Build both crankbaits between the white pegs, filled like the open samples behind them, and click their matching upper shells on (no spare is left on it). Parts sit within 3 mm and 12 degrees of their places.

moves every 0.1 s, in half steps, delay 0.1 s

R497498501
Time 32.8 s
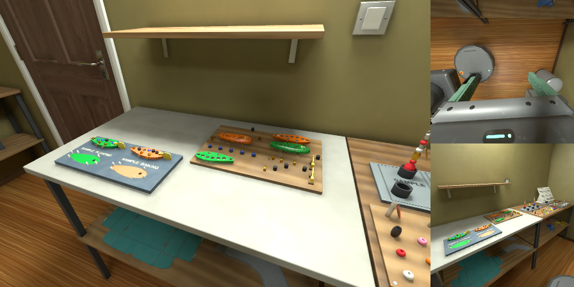C532 R595533209500600500595500470110e512434207

B503502499
B512507497
R498500503 B523515494
B534522492
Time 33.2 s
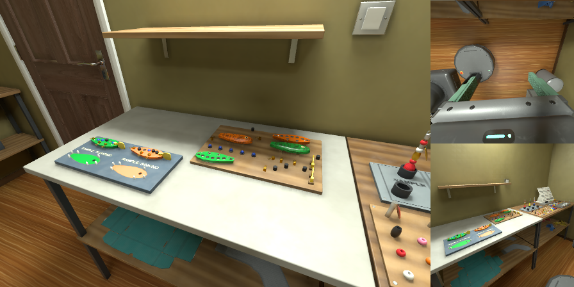C532 R594533213500600501595501469110e510434213

B542527490
B548530488
B551532487
B551533487
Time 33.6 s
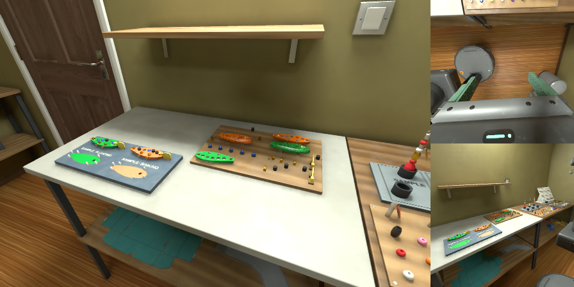C532 R589533233500600500594500465110e505434235

B549531488
B544528489
B537523491
B528518493
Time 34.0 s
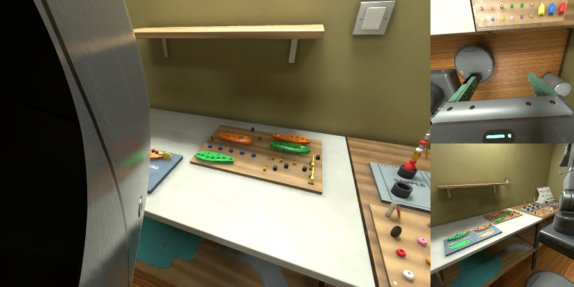C532 R585533252500600500593500462110e501434257

B517511495
hold
hold
hold
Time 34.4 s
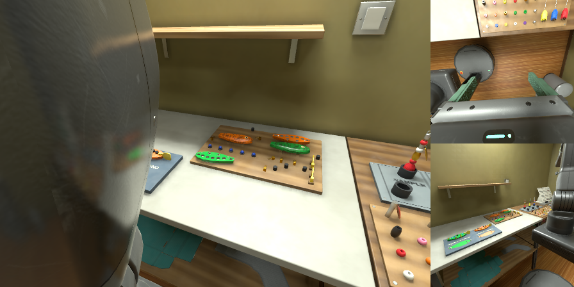C532 R584533255500600500592500461110e501434261

hold
hold
hold
hold
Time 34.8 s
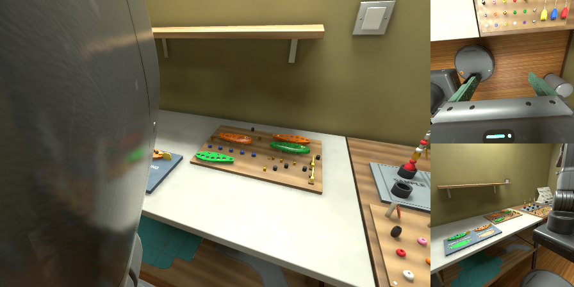C532 R584533255500600500592500461110e501434261

hold
R497502501
R497512501e500512500
R497524501e500528500
R497536501e500538500
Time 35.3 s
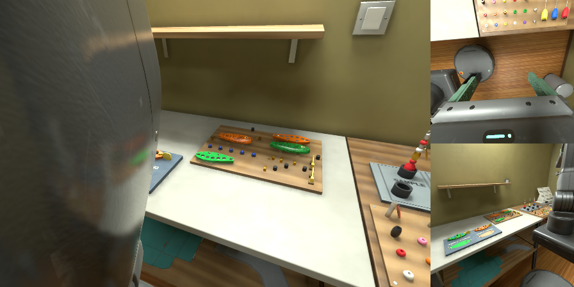C532 R584536256500600500592500461110e501437261

R497544501e502540501
R497548501e504542500
R497546501e502542501
R497540501e500542500
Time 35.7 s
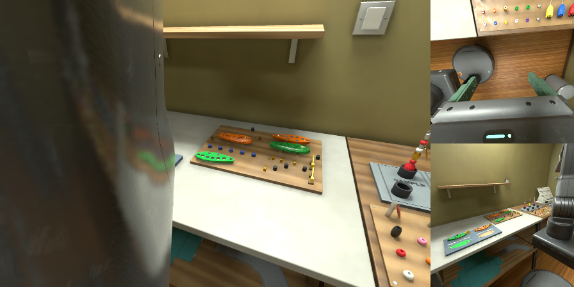C532 R584547255500600500592500461110e501446262

R499538502e500540500
R499538502e500540500
R497540501e500540500
R497540501e500540500
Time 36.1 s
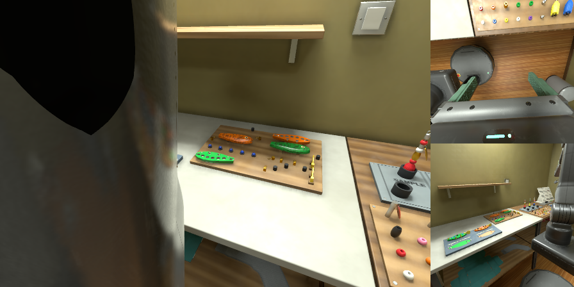C532 R584556256500600500592500461110e501455262

R497538501e500540500
R499536502e500540500
R499536502e500540500
R497538501e500540500
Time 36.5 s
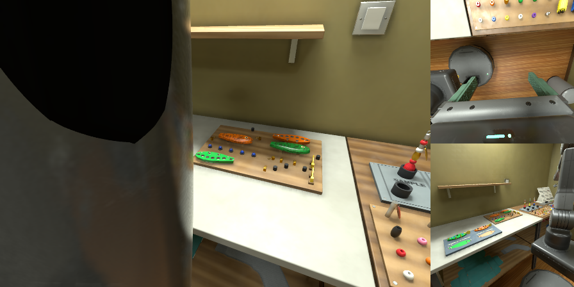C532 R584564256500600500592500461110e501464262

R498538499e500540500
R498534499e498540499
R497526501e496540500
R497514501e496524500
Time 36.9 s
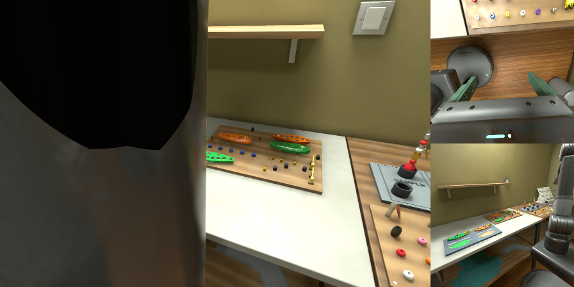C532 R584572256500600500592500461110e501473261

hold
hold
hold
hold
hold
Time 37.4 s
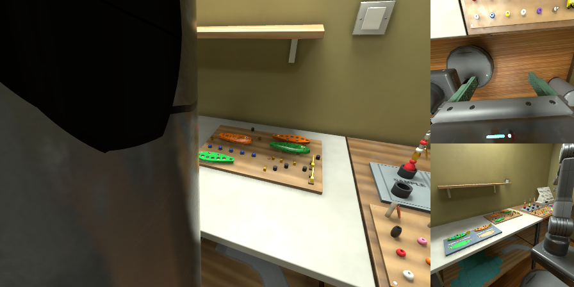C532 R584572255500600500592500461110e501474261

R498500515500500500460
R496500533500496500460
R493502561500488500460
R490502588500476500500
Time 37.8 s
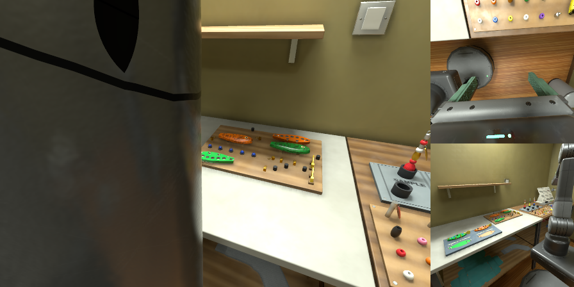C532 R583573263500600500594500465089e500474263

R489504613500460500466
R488504629500448500500
R489504636501442498500
R489504636501442498500
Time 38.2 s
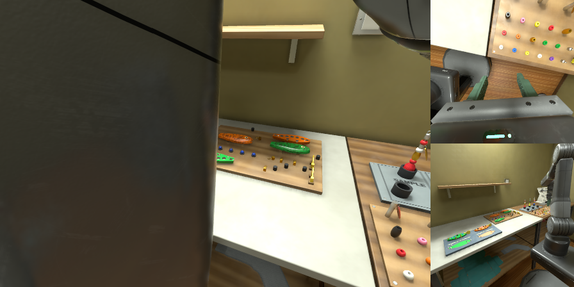C532 R581574290500600499600500501055e500474271

R489504636502442501500
R488504638502440501500
R488504638501440498500
R487504635501442498500
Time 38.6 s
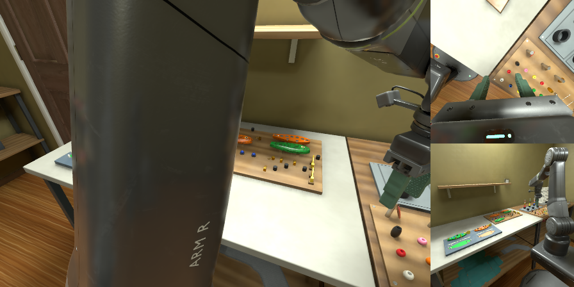C532 R579575320500600499590500544055e503477282

R488508629502450501500
R490512619502458501500
R492518589503474499500
R494520560503490499500
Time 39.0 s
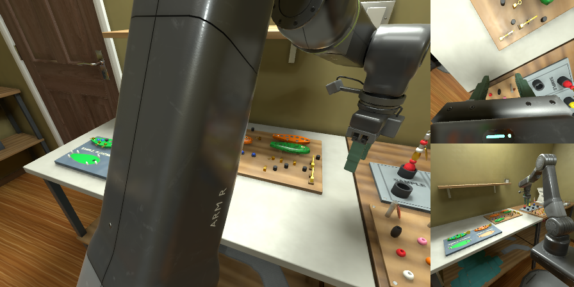C532 R576578345500600499572500570055e507483295

R497516528
R498510511
hold
hold
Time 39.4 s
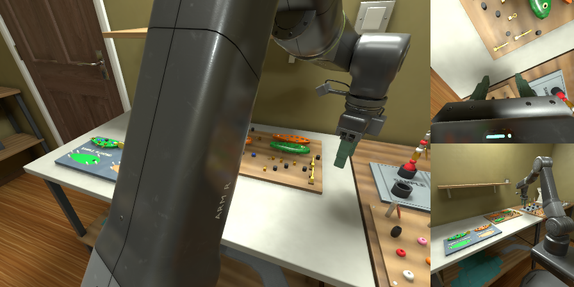C532 R576580349500600500571500570055e508484298

hold
hold
hold
R498498496
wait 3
R492502509
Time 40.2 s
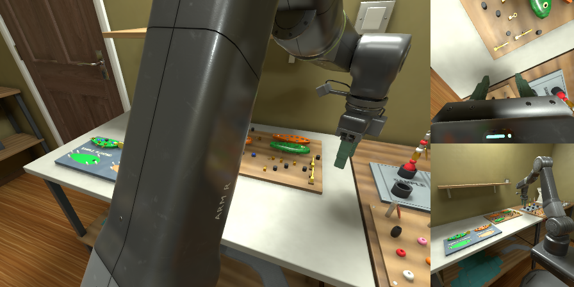C532 R576580349500600500571500570055e508484298

R486506522500498500500
R474514543500494500500
R462522561500490500500
R452528581500484500500
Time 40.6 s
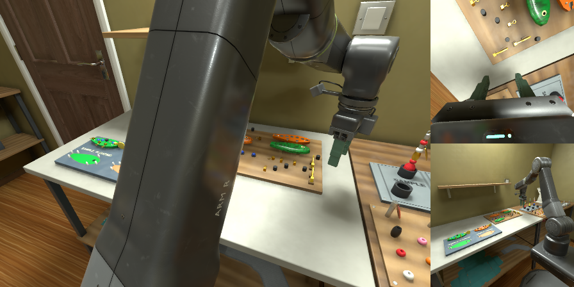C532 R572583356500600500569500572055e507486303

R447534597500478500500
R452534609501476498500
R463534613501476498500
R488530615502476501500
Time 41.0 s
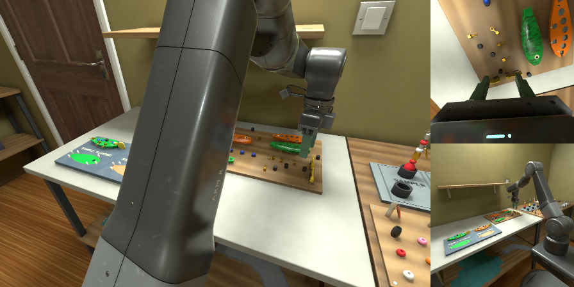C532 R562590378501600500556500583055e506494318

R513524616502476501500
R535518604502480501500
R544512588500484500500
R541506563501490498500
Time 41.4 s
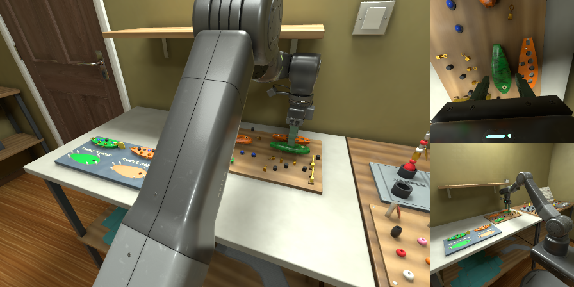C532 R566596403500600500542501591055e512513335

R529504541
R517502522
R508502510
hold
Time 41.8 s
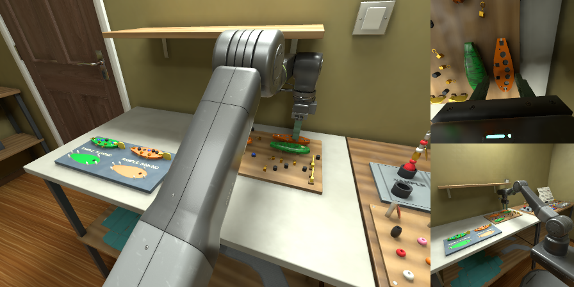C532 R571597411500600500539500592055e515521339

R500498500
hold
hold
R500510496
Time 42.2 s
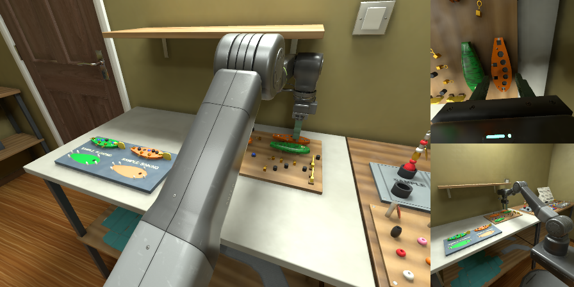C532 R572597412501600500539500592055e515522340

R503520495
R502522497
R499520497
R498514499
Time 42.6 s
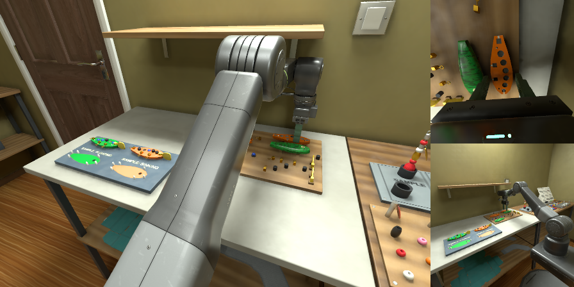C532 R572601411501600500539500592055e515523340

R498508499
hold
hold
R498498499500500500488
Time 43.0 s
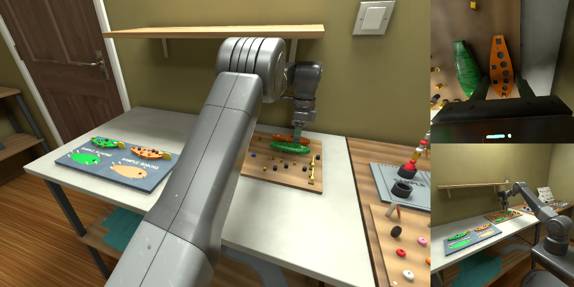C532 R572603411501600500539500592055e516523340

hold
hold
hold
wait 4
R499486497
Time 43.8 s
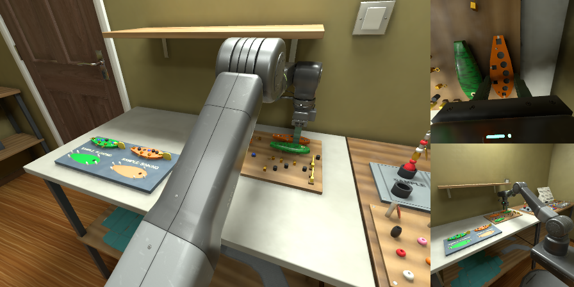C532 R572603411500600500539500592046e516523340

R499474497
R498470499
R494470499
R474468493
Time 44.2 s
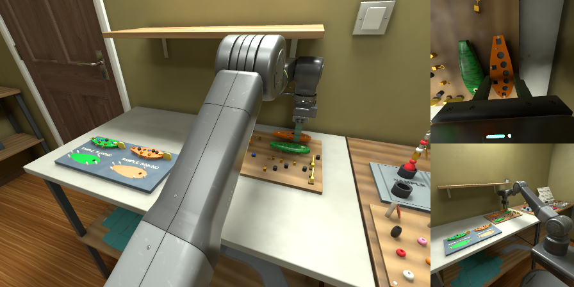C532 R572598411500600500539500592046e515521339

R448468485
R414474475
R388484468
R374490464
